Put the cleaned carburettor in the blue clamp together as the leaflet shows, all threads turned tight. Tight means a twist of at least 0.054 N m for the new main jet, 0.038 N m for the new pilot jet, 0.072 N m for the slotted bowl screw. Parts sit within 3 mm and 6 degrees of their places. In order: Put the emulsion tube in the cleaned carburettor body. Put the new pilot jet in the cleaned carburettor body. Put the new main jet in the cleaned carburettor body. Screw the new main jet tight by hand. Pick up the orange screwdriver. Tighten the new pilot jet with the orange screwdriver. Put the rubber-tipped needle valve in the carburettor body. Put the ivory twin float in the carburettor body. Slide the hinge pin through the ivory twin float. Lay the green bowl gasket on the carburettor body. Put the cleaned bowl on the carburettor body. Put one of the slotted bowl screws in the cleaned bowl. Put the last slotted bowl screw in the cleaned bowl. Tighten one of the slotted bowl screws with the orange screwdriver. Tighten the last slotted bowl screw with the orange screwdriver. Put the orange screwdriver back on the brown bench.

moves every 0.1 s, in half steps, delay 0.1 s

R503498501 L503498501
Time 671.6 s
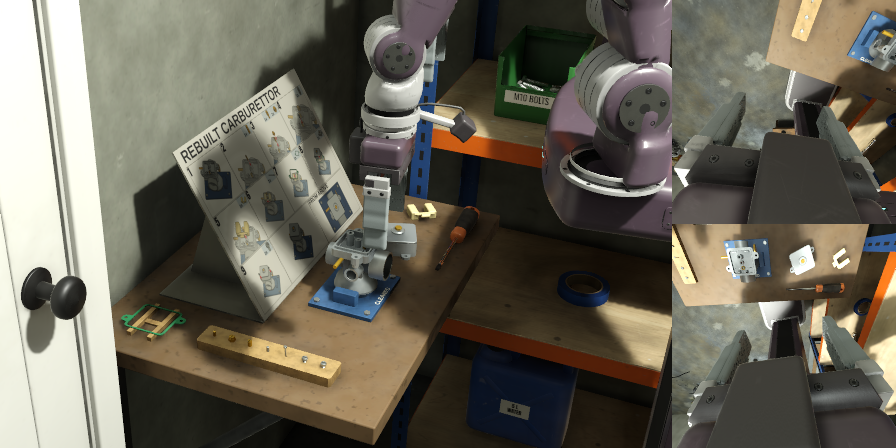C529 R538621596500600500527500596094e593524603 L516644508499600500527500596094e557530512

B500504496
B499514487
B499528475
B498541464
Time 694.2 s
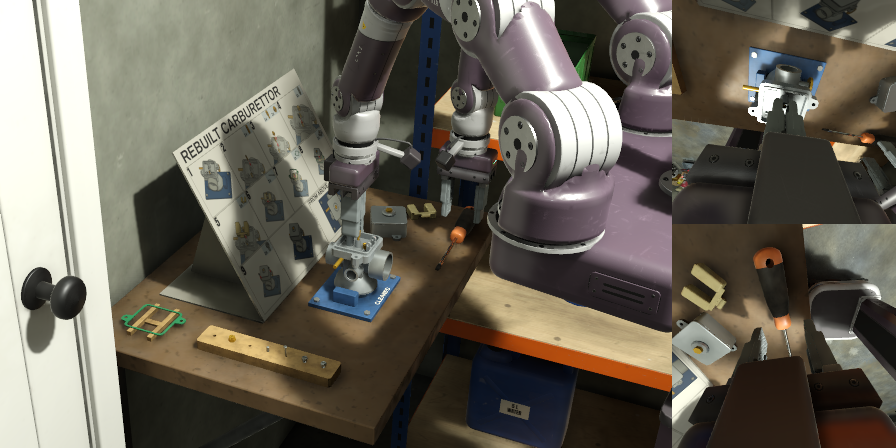C529 R560700623500600500591500458050e569575613 L510685579500600500539500592006e528571542

L501498497500500500508
hold
hold
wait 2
L501488497
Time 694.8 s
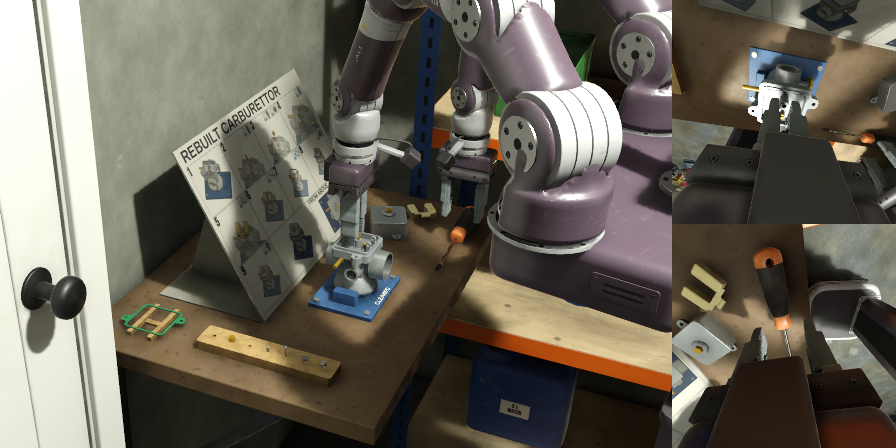C529 R560700623500600500591500458050e569575613 L510685579500600500539500592014e528571542

L497478493500500500508
L478480477
L458488459
L443500443
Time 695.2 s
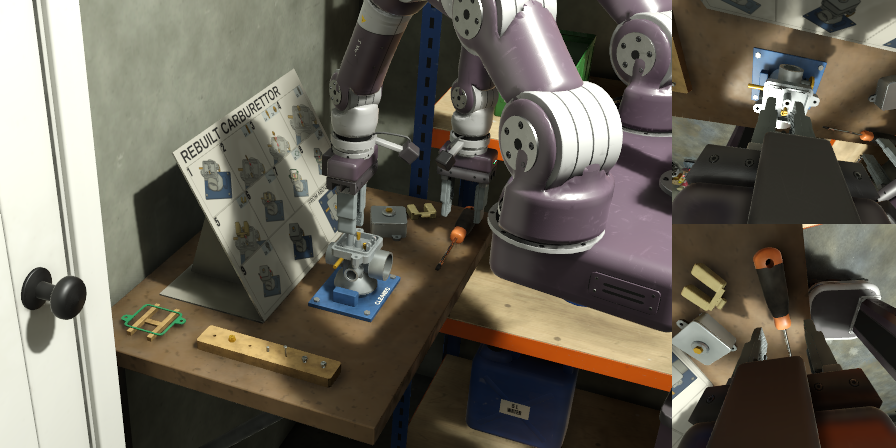C529 R560700623500600500591500458050e569575613 L508682577500600500539500592022e527568540

L434510438
L431520435500498500500
L433526434
L436530437
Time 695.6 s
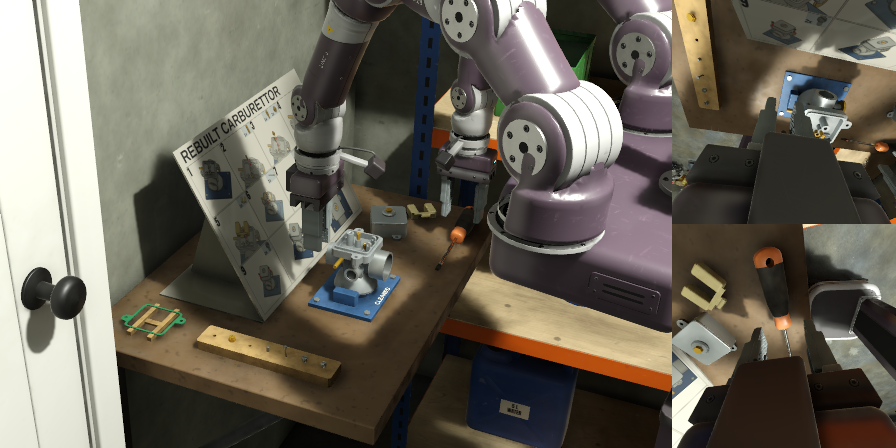C529 R560700623500600500591500458050e569575613 L493684564501600501539499592022e517569533

L437534439
L437536439
L437540439
L438542441
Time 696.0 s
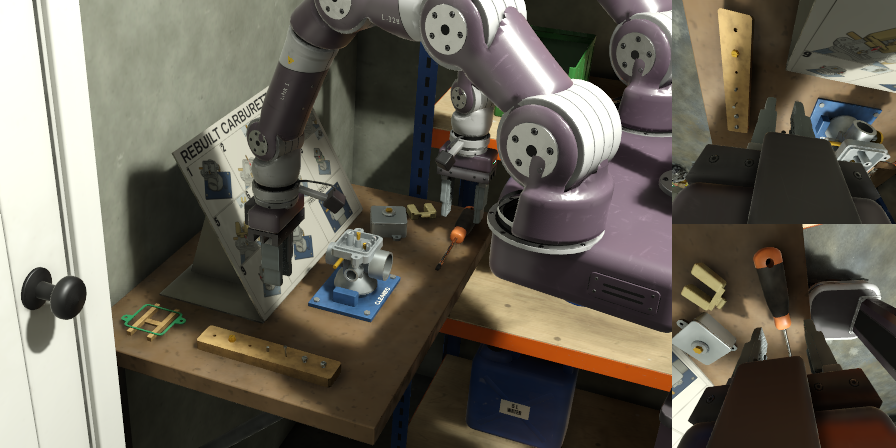C529 R560700623500600500591500458050e569575613 L477693549501600500539499592022e503577524

L441542444499502503500
L452534455
L465524467
L482512481
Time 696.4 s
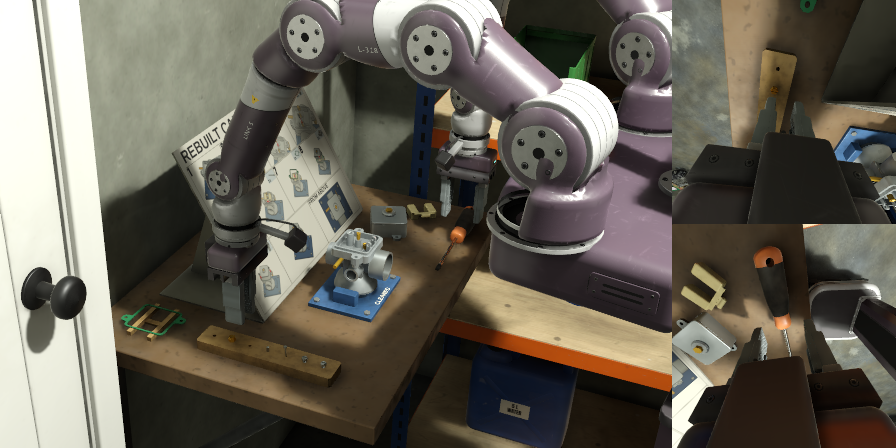C529 R560700623500600500591500458050e569575613 L466701539500600500539500592022e497584519

L498502494501502502500
L502498499
hold
hold
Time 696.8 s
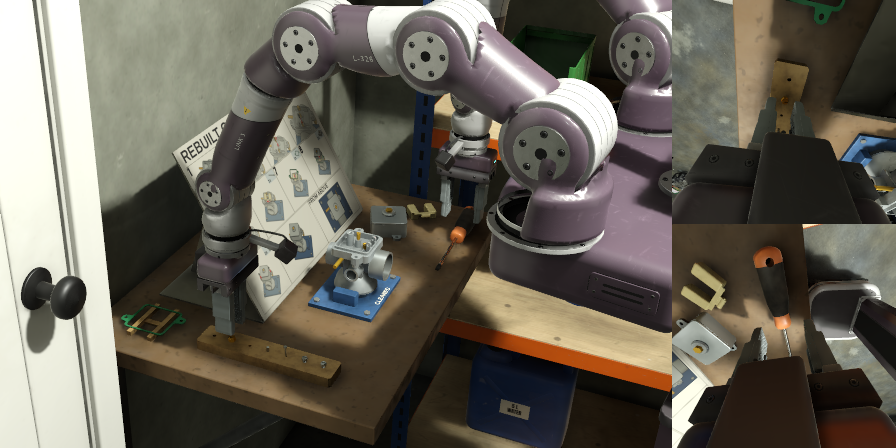C529 R560700623500600500591500458050e569575613 L464702537500600500540500592022e496586517

hold
hold
L503498501
hold
hold
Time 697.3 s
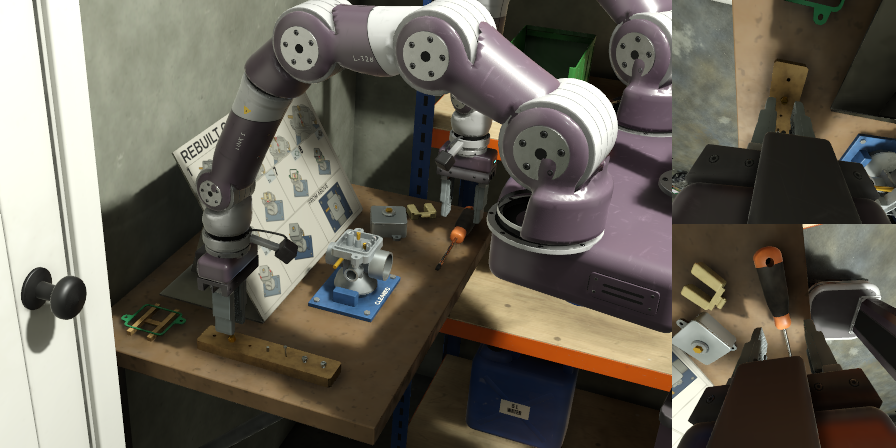C529 R560700623500600500591500458050e569575613 L464702537500600500540500592022e496586518

hold
L501510497
L502522499
L502524499
L500518500
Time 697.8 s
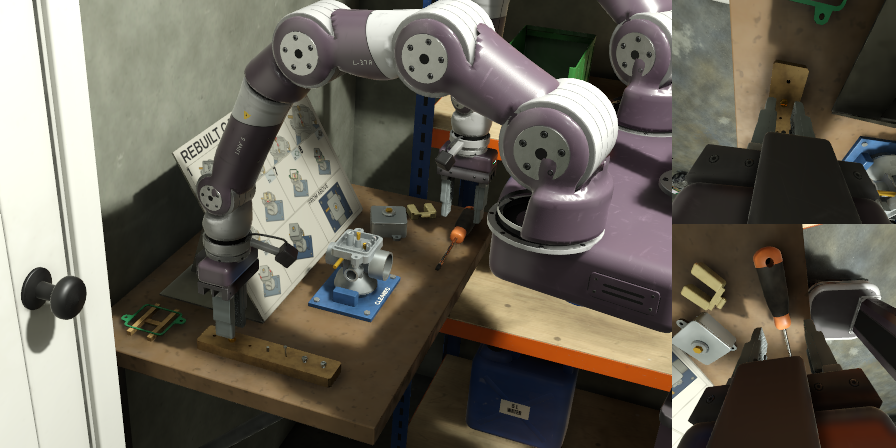C529 R560700623500600500591500458050e569575613 L464706537500600500540500592022e495590518

L501510497
hold
hold
L502498499500500500497
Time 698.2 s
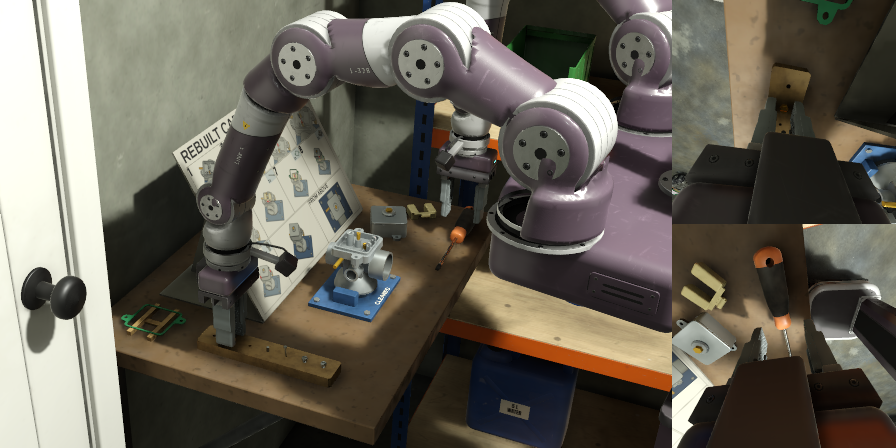C529 R560700623500600500591500458050e569575613 L464708537500600500540500592022e495591518

hold
L502498499500500500497
hold
L501498497500500500497
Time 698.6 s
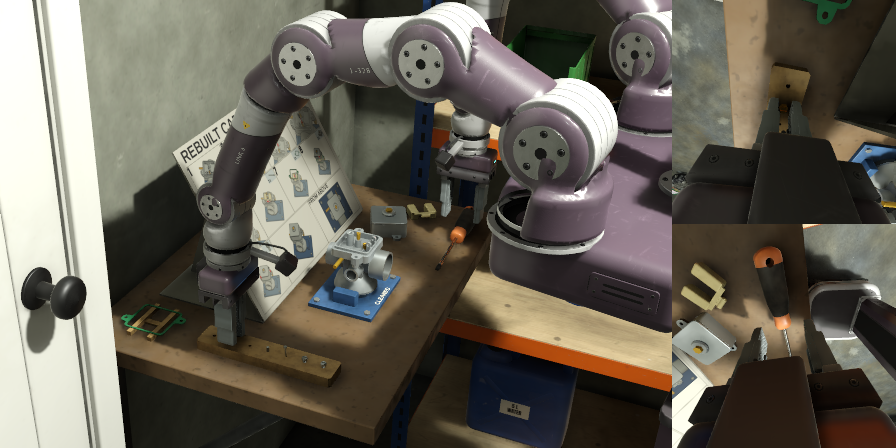C529 R560700623500600500591500458050e569575613 L464708537500600500540500592016e495591518

hold
L500498500500500500497
hold
L501498497500500500497
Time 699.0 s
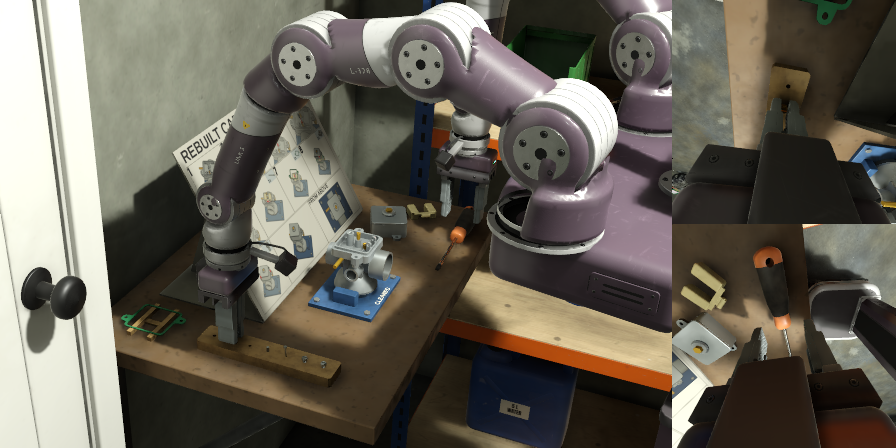C529 R560700623500600500591500458050e569575613 L463708537500600500540500592009e495591518

hold
hold
hold
L502488499
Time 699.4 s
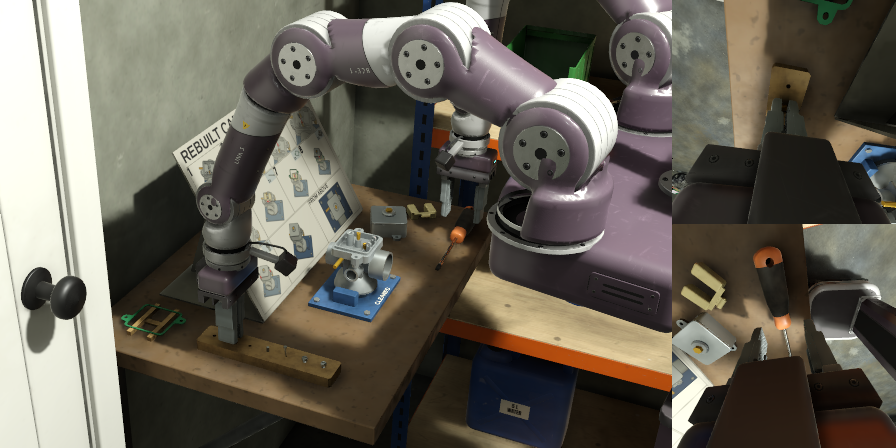C529 R560700623500600500591500458050e569575613 L463708537500600500540500592008e495591518

L505474502500496500500
L519456514500474500500
L535442529500448500500
L547434542500426500500
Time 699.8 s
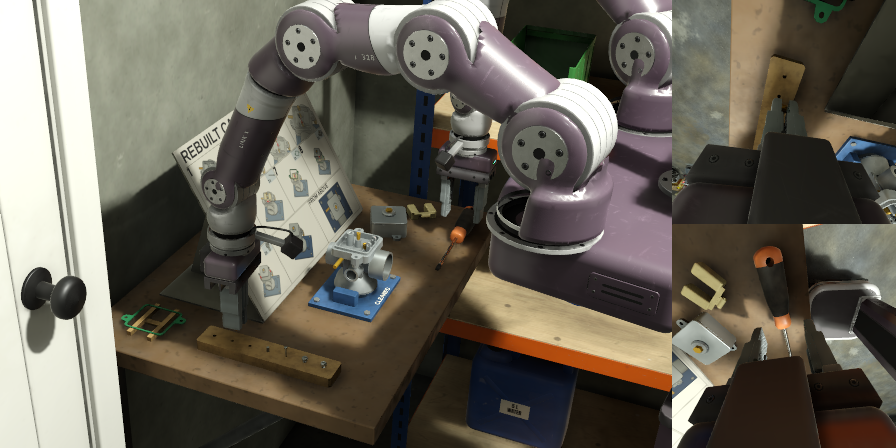C529 R560700623500600500591500458050e569575613 L467699540500600500521500598008e498582520

L554434549500416500500
L559438552500412500500
L559446552500412500500
L564454556500410500500
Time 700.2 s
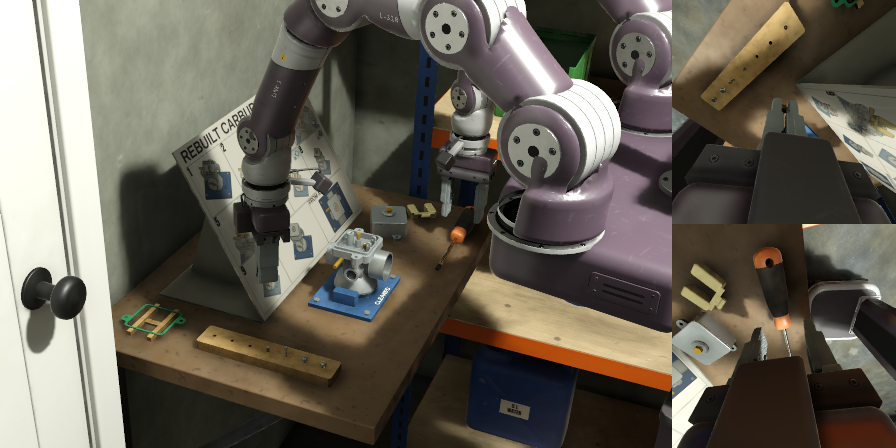C529 R560700623500600500591500458050e569575613 L480686552499600500456499590008e509570526

L567464559500410500500
L568472563500410500500
L572480566502412499500
L574488567502412499500
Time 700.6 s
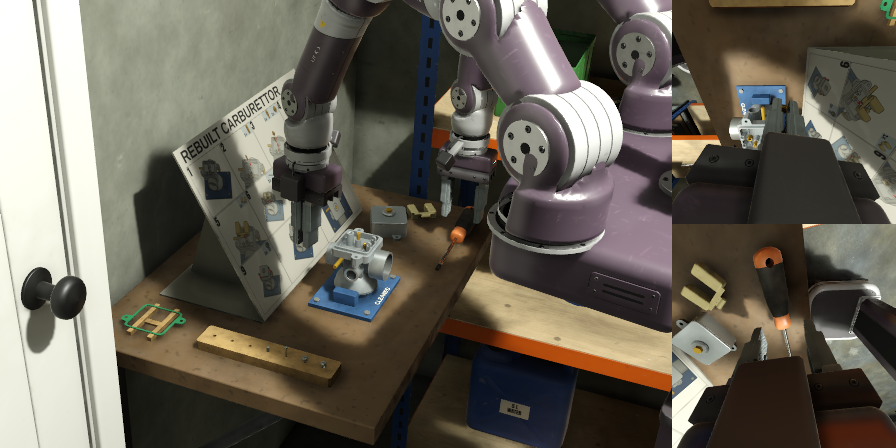C529 R560700623500600500591500458050e569575613 L495679566499600500409499542008e520565534

L573494563502416499500
L559498550500432500500
L541498537500450500500
L521500520502474499500
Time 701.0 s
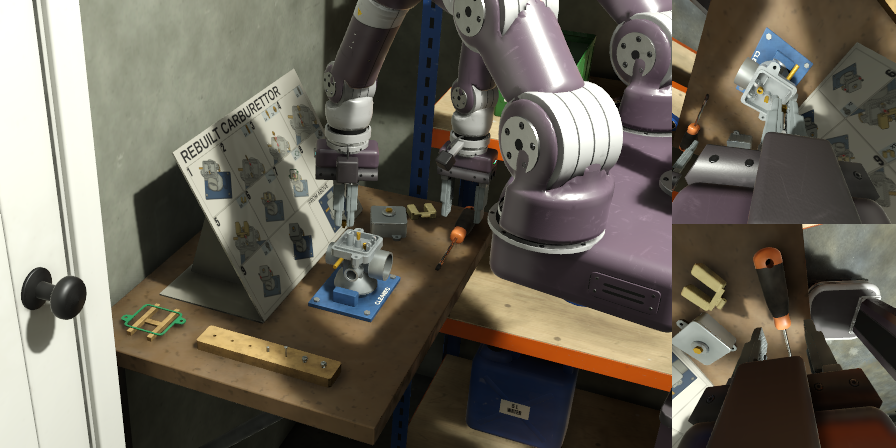C529 R560700623500600500591500458050e569575613 L507679577499600499400499495008e527566539

L506500504
hold
hold
L501498497
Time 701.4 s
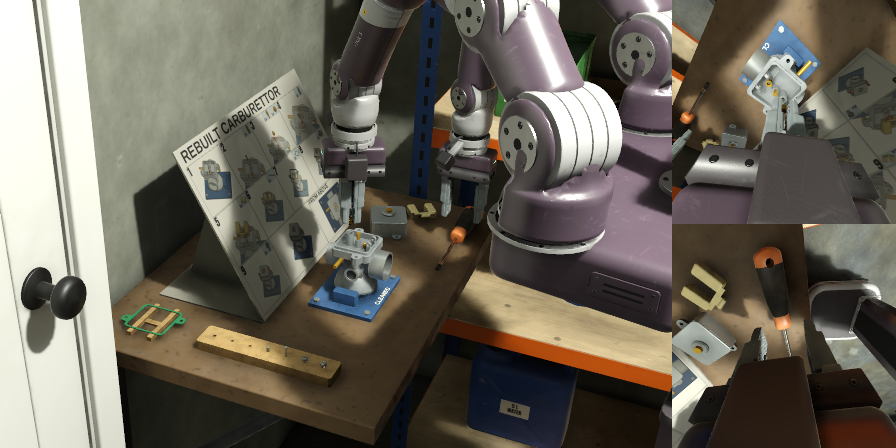C529 R560700623500600500591500458050e569575613 L509679579500600500401500488008e529567540

hold
L501502497
L503512497
L503514497
L501508497
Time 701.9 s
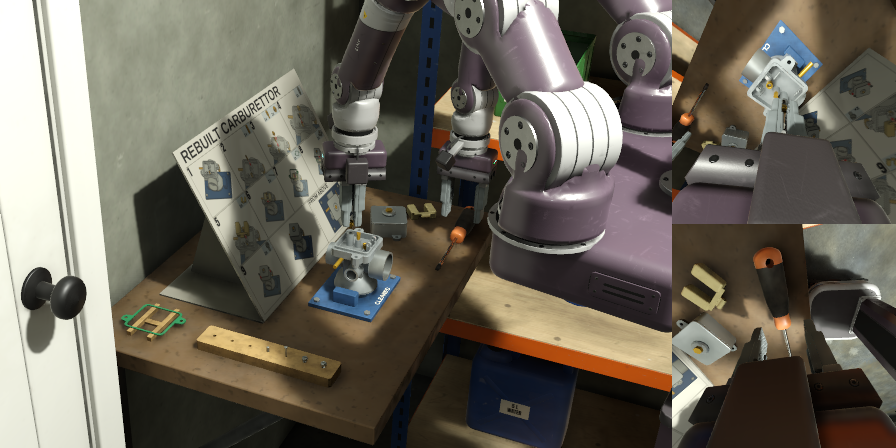C529 R560700623500600500591500458050e569575613 L509681579500600500401500488008e529568541

L501504497500524500500
L501502497500570500500
L499502498502602499500
L499502498501612497500
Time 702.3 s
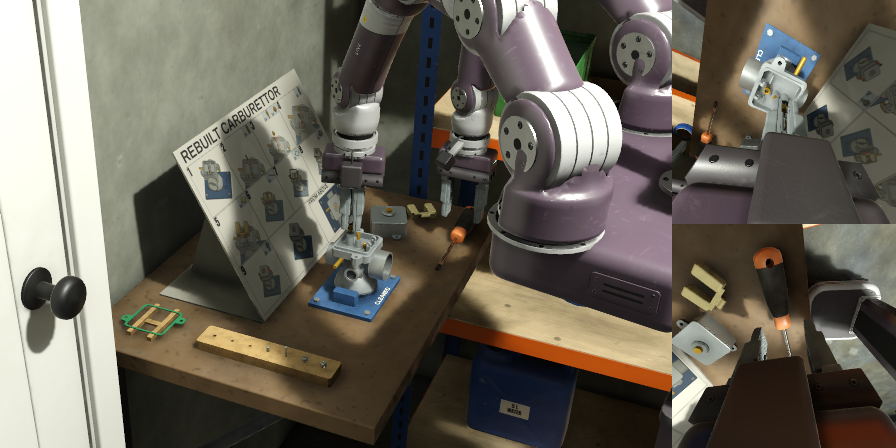C529 R560700623500600500591500458050e569575613 L509682579499600500403499523008e529569541

L499502498499612498500
L499504498500612500500
L501504497500612500500
L501504497499610498500
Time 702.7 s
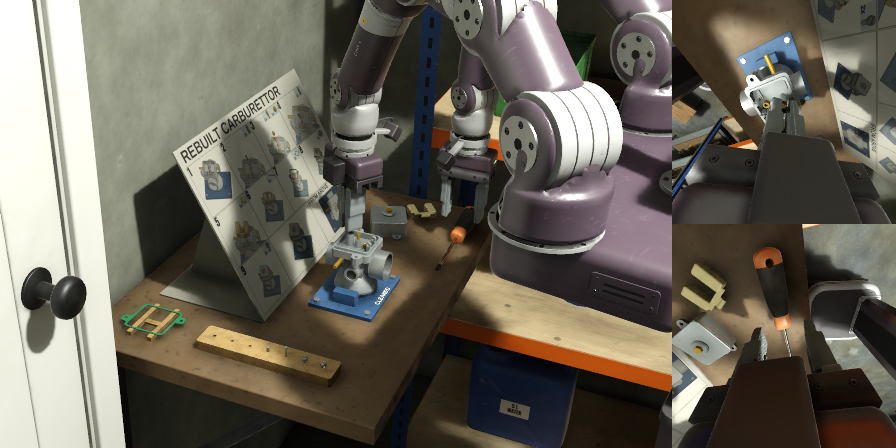C529 R560700623500600500591500458050e569575613 L509682579499600500454499589008e528570542

L501504497499612498500
L501504497500612500500
L503504497500612500500
L502504495499612498500
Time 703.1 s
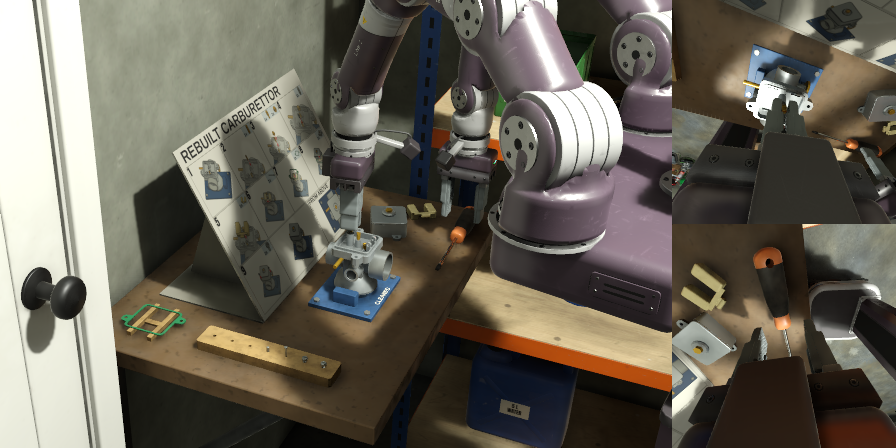C529 R560700623500600500591500458050e569575613 L509682580499600501537500593008e528570542

L502504495499612498500
L502504495500612500500
L502504495500610500500
L502504495497610499500
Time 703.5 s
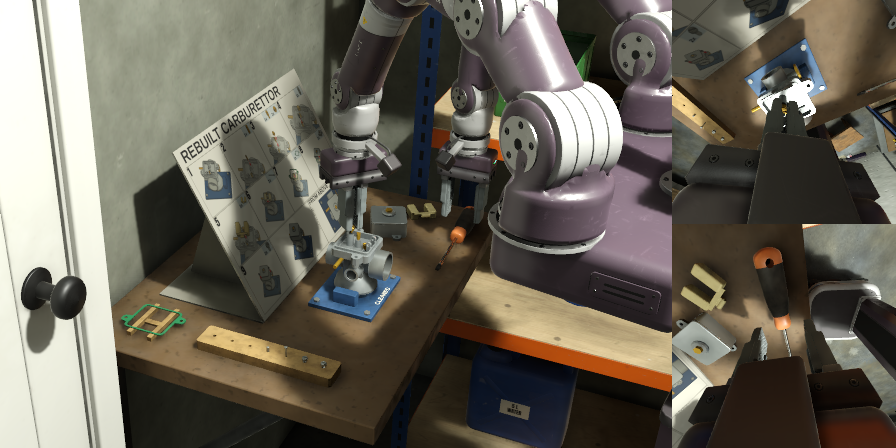C529 R560700623500600500591500458050e569575613 L509682580500600501597500522008e528570541

L502504495497612499500
L503502497500612500500
L503500497502610499500
L503500497499612498500
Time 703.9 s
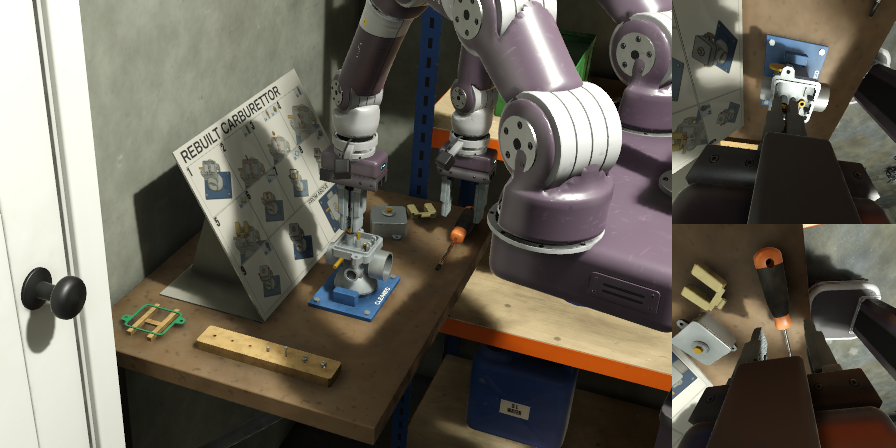C529 R560700623500600500591500458050e569575613 L509683580500600500581501441008e528570542

L502500495499612498500
L500500496500610500500
L500500496500612500500
L500500496499612498500
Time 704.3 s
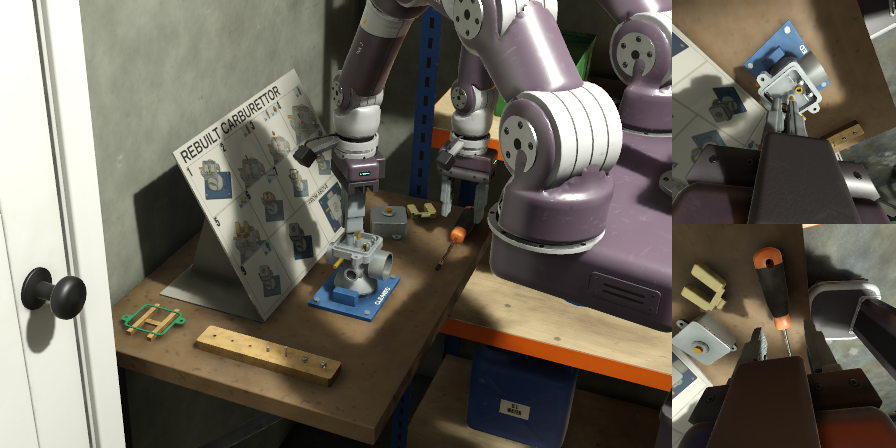C529 R560700623500600500591500458050e569575613 L509683579499600500519500402008e529570542

L500500496501612497500
L499500498502612499500
L499500498500586500500
L499500498500542500500
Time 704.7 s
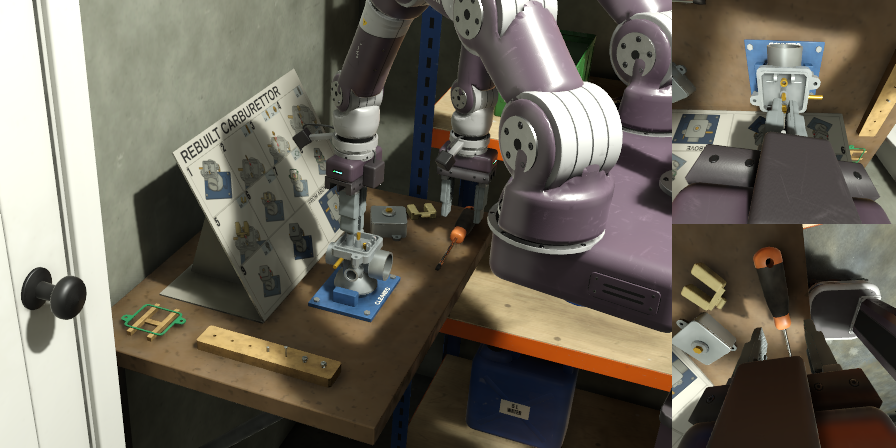C529 R560700623500600500591500458050e569575613 L509683579500600500440500420008e528570542

hold
hold
L500500500500498500508
Le497494508
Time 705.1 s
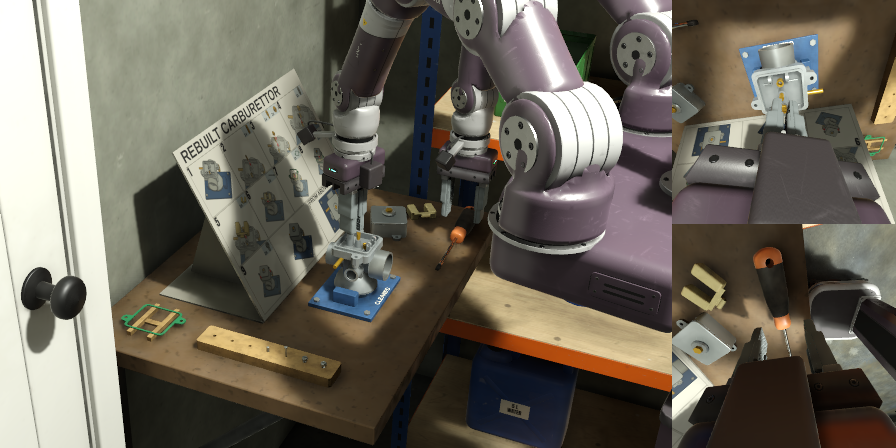C529 R560700623500600500591500458050e569575613 L509683579500600500432500427008e528570542

hold
hold
L500498496502492499500
L501500497501452502500
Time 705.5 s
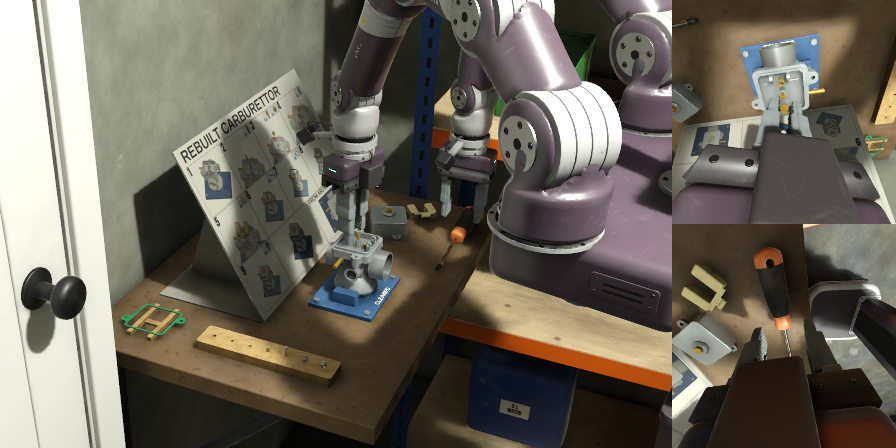C529 R560700623500600500591500458050e569575613 L509683579500600500433500426016e528570542

L499502498501410502500
L499502498501392502500
L501500497500390500500
L501498497500388500500
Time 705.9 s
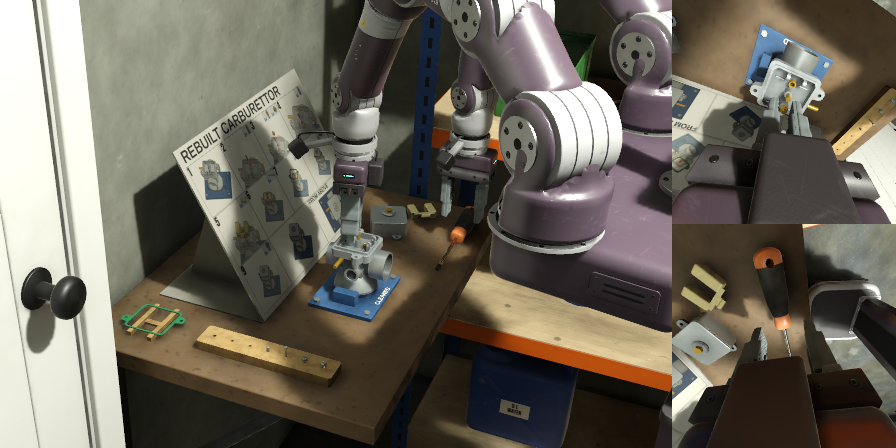C529 R560700623500600500591500458050e569575613 L509684579500600500494500400016e528570542

L501496497501388502500
L501498497501388502500
L501498497500390500500
L501498497500390500500
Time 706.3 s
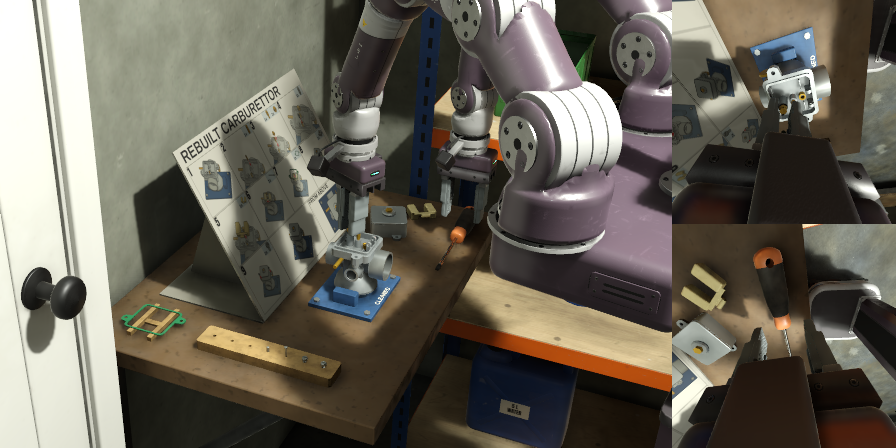C529 R560700623500600500591500458050e569575613 L509684579500600500578500438016e528570542

L499498498500388500500
L501498497500390500500
L501500497501388502500
L501500497501388502500
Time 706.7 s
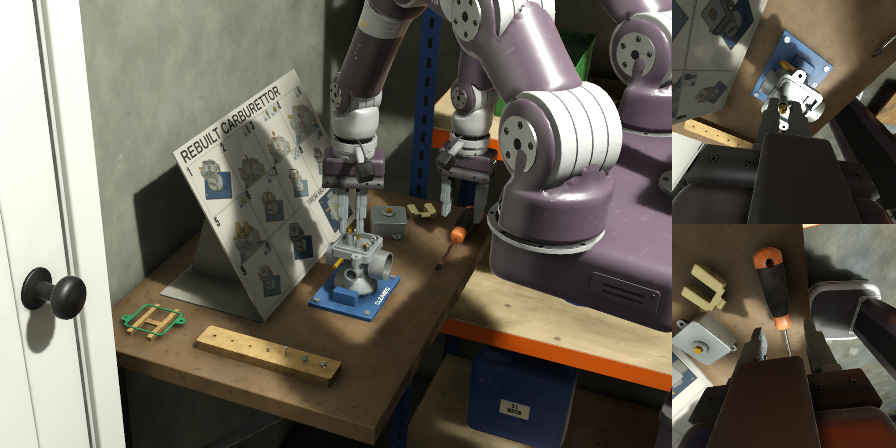C529 R560700623500600500591500458050e569575613 L509684579500600500600500508016e528570542

L501498497500390500500
L501498497500390500500
L499498498500388500500
L499498498501388502500
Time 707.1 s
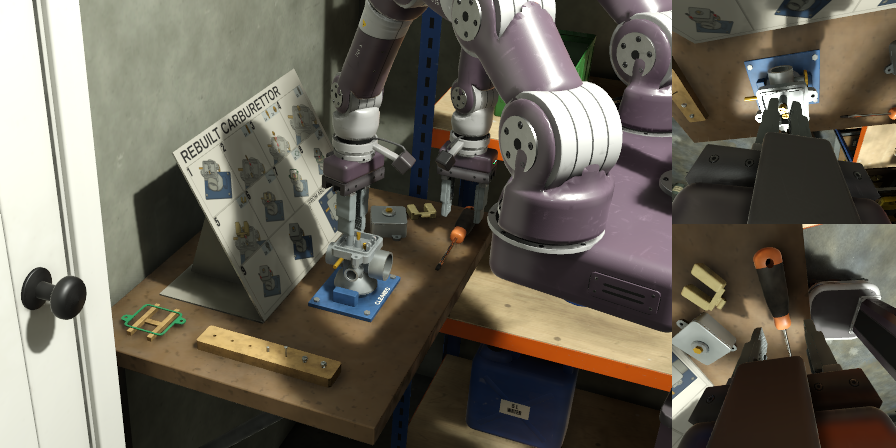C529 R560700623500600500591500458050e569575613 L509684579500600500559500581016e528571542

L501498497501390502500
L501498497500388500500
L501498497500388500500
L501498497501390502500
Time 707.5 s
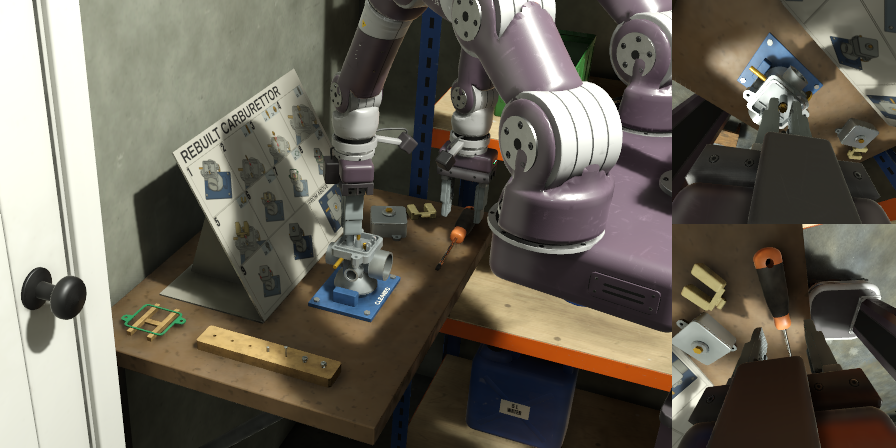C529 R560700623500600500591500458050e569575613 L509684579500600500467500595016e528571542

L501498497501388502500
L499498498501390502500
L499498498501388502500
L500498496501388502500
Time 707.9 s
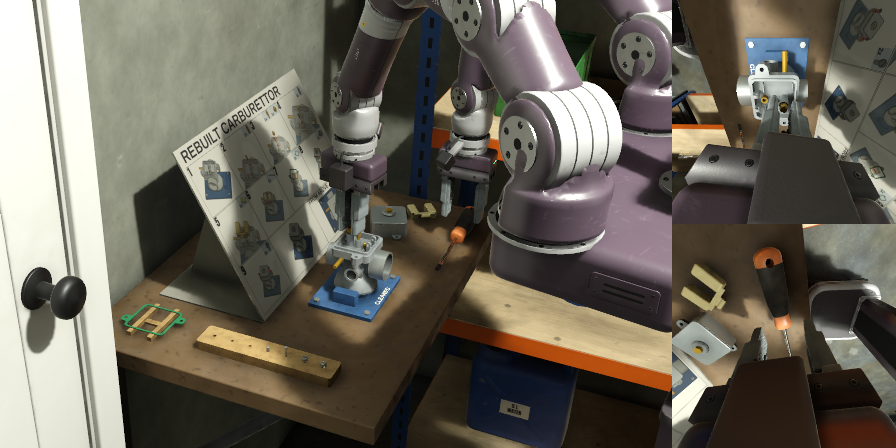C529 R560700623500600500591500458050e569575613 L509684579500600500411500546016e528571542

L501498497501396502484
L501498497500436500500
hold
hold
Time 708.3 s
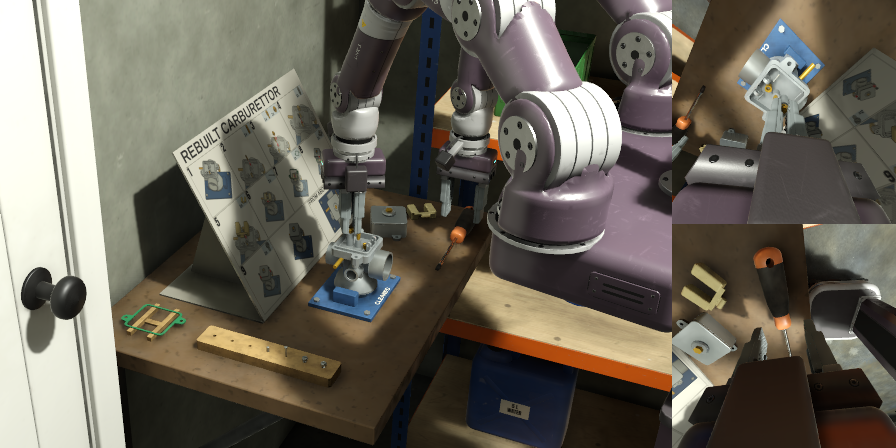C529 R560700623500600500591500458050e569575613 L509684579500600500401500487008e528571542

L501498497500508500500
L501498497500548500500
L501498497502592499500
L501498497501610497500
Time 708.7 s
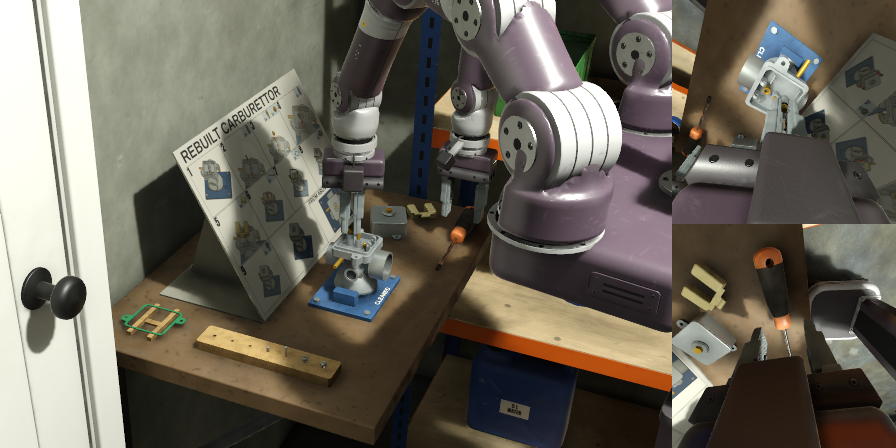C529 R560700623500600500591500458050e569575613 L509684579499600500401499513008e528571542

L501498497499610498500
L501498497500610500500
L501498497499610498500
L501498497499610498500
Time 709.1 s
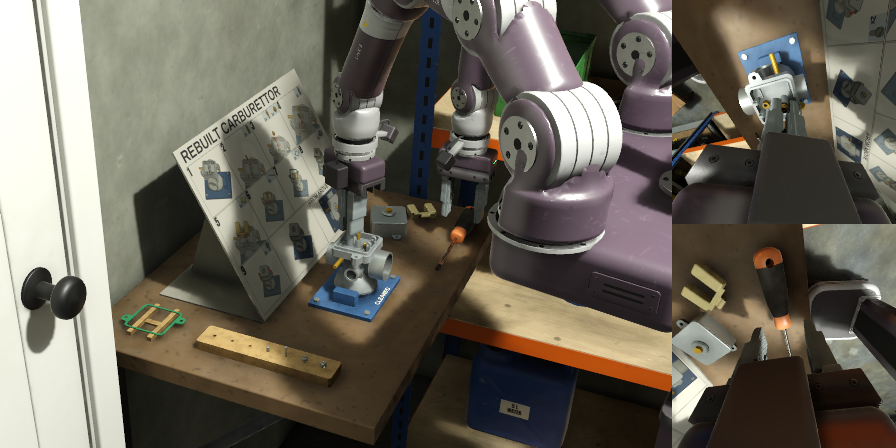C529 R560700623500600500591500458050e569575613 L509684579500600500454500589008e528571542

L501498497499610498500
L499498498499612498500
L500498500501612497500
L500498500502612499500
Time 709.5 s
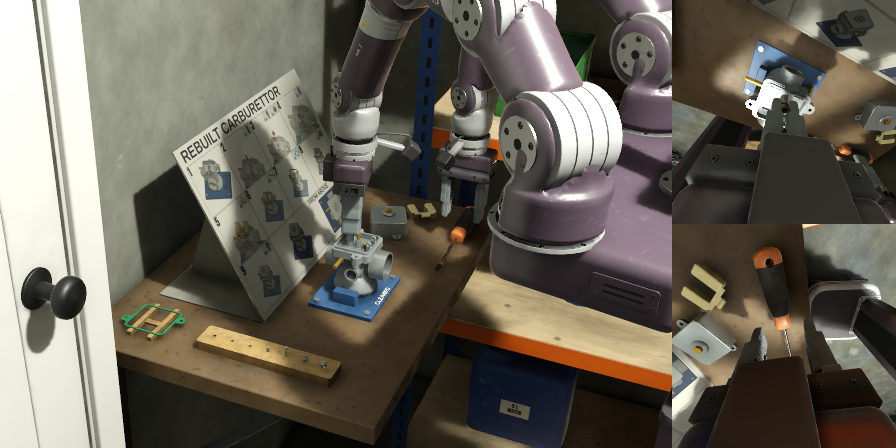C529 R560700623500600500591500458050e569575613 L509684579500600500537500593008e528571542

L500498500500612500500
L500498500500612500500
L502498499502612499500
L502498499501612497500
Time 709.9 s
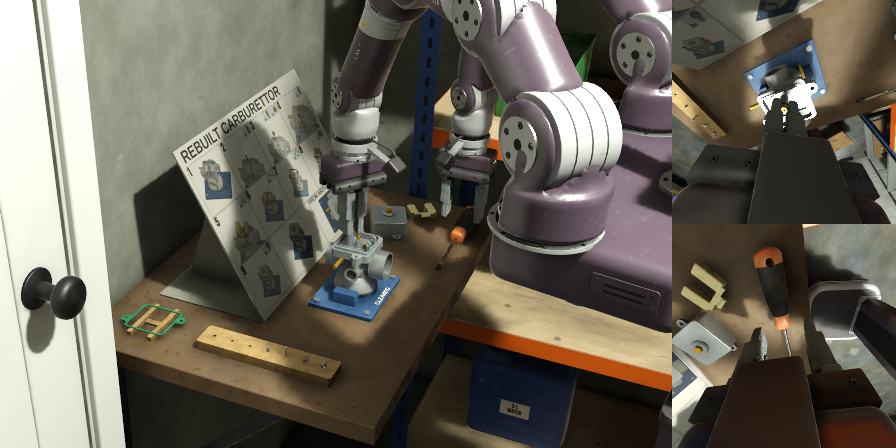C529 R560700623500600500591500458050e569575613 L509684579499600500595500532008e528571542

L502498499499610498500
L502498499500610500500
L503498501502612499500
L503498501501612497500
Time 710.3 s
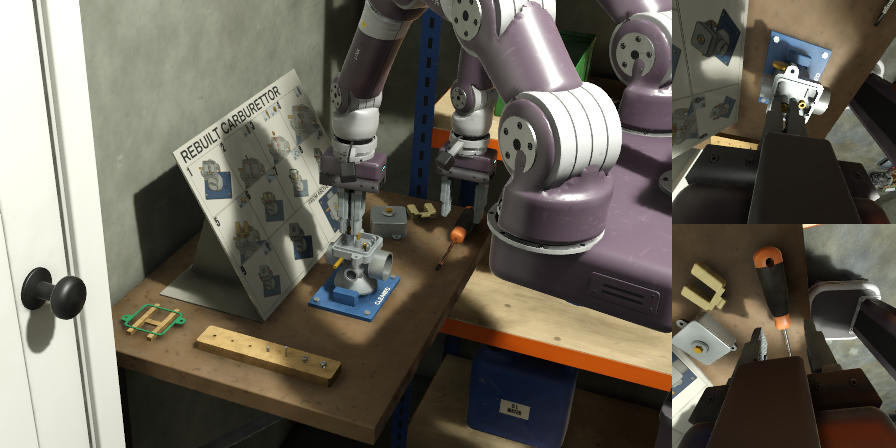C529 R560700623500600500591500458050e569575613 L509684579500600500586500450008e528571542

L502498499501612497500
L504498499502610499500
L504498499500610500500
L504498499499612498500
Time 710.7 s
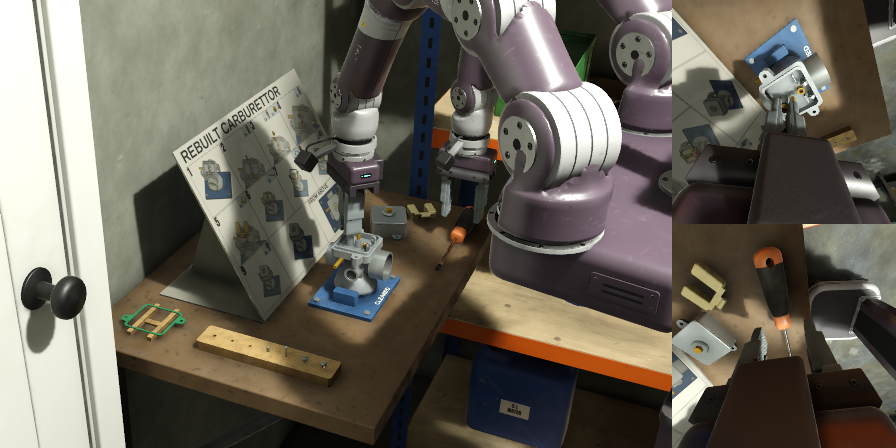C529 R560700623500600500591500458050e569575613 L509684579499600500519500402008e528571542

R501498497 L504498499499612498500
L504498499499610498500
L504498499501604497500
L504498499501564497500
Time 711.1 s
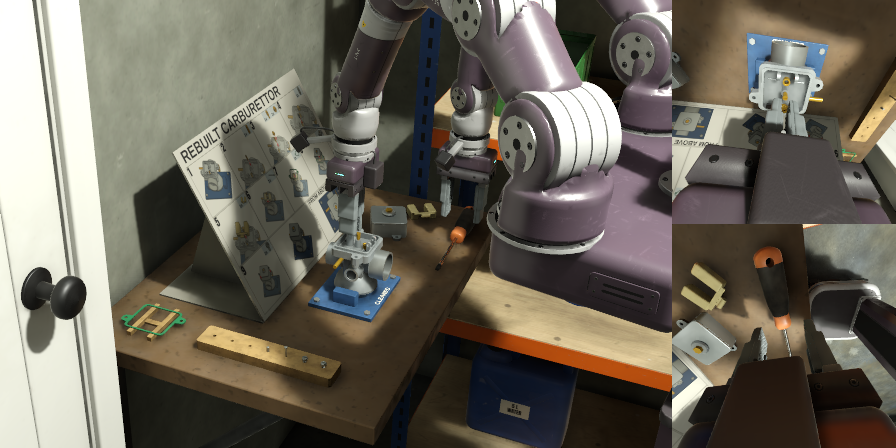C529 R560700623500600500591500458050e569575613 L509684579499600500439500421008e528571542

hold
hold
L503496497500500500500
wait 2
L503496497500498500510
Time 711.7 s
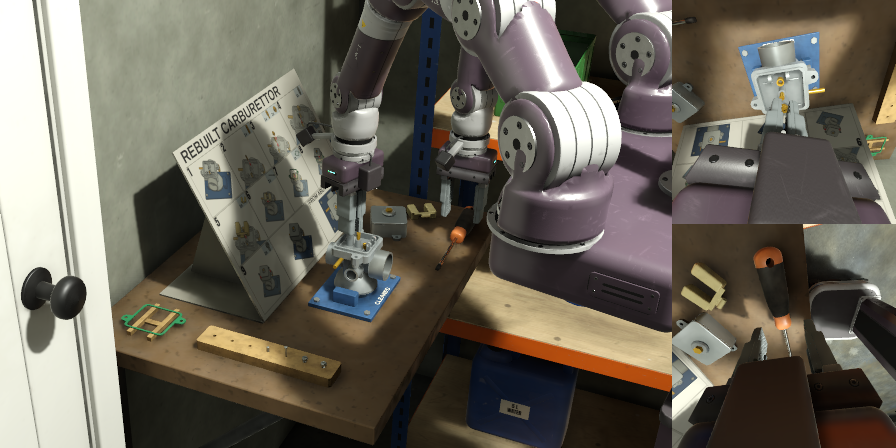C529 R560700623500600500591500458050e569575613 L509684579499600500432500427008e528571542

L503496497500498500508
L503498497500492500500
L501500497500452500500
L499500498500410500500
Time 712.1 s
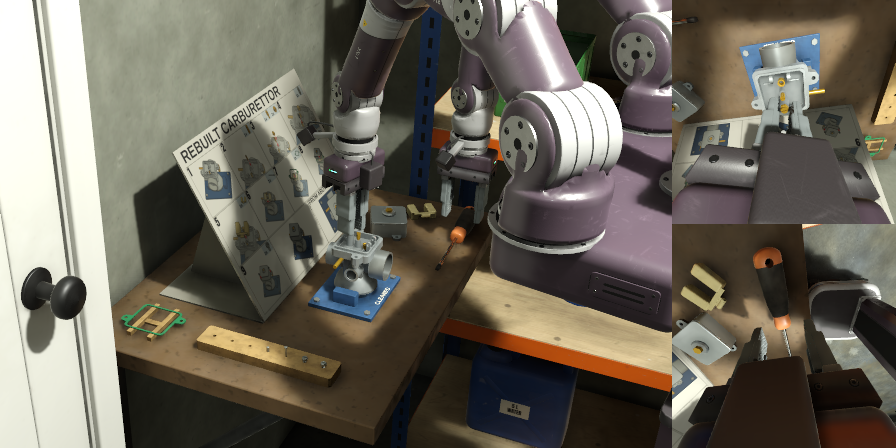C529 R560700623500600500591500458050e569575613 L509684579499600500434500425016e528571542

L499498498500390500500
L501498497501388502500
L501498497501388502500
L501498497500388500500
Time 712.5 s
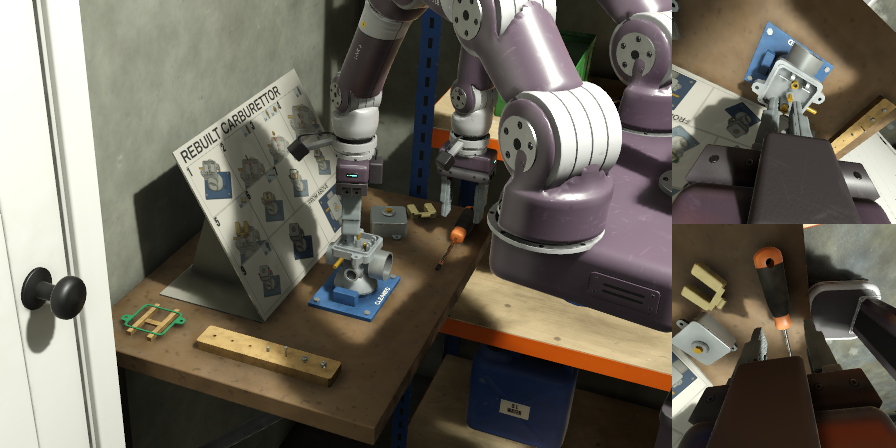C529 R560700623500600500591500458050e569575613 L509684579499600500515500401016e528571542

L500498496500388500500
L500498496501390502500
L501498497501388502500
L501498497500390500500
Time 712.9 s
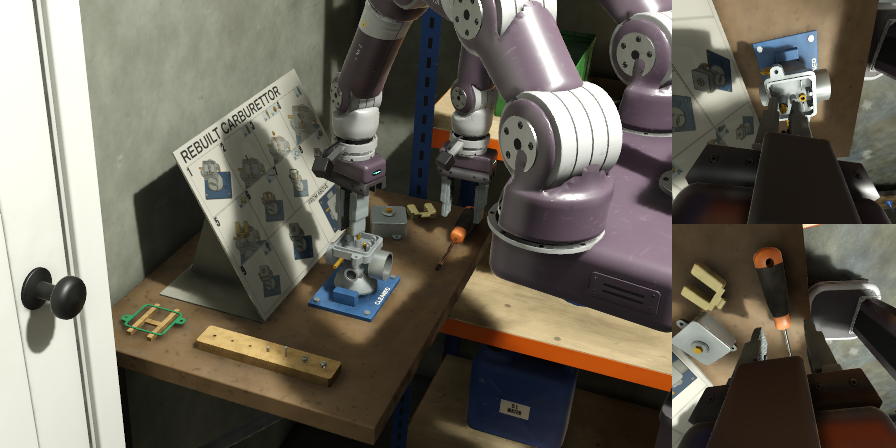C529 R560700623500600500591500458050e569575613 L509684579499600500584501447016e528571542

L501498497500388500500
L499498498500388500500
L501500497501388502500
L501500497501388502500
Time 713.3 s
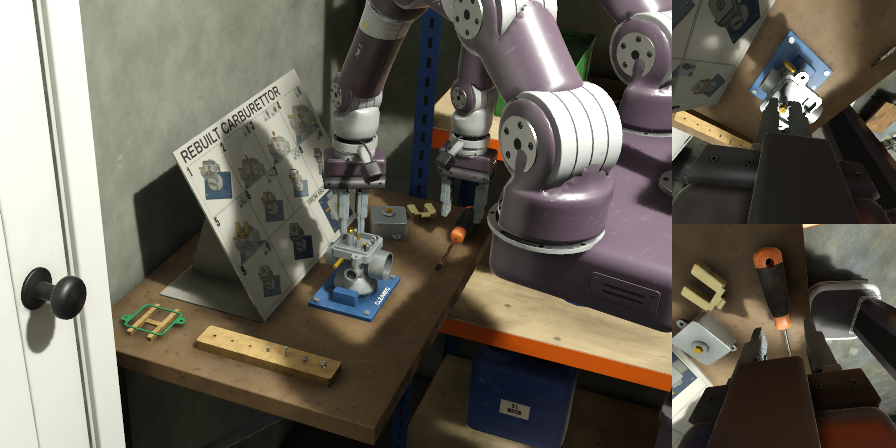C529 R560700623500600500591500458050e569575613 L509684579500600500598500519016e528571542

L502498499500388500500
L499496498500388500500
L499498498501388502500
L501498497501390502500
